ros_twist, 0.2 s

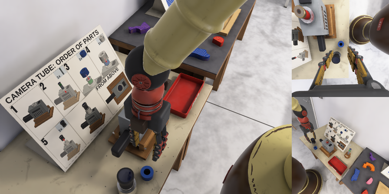R 408 136 181, 0 0 -100, -99 -14 0, 54. Camera 213 402 756, 39 -53 -75, -80 -60 0

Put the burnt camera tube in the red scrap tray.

twist: {linear: {x: 0.077, y: -0.080, z: 0.194}, angular: {x: 0.00, y: 0.00, z: 0.00}}
gripper: {position: 0.046}
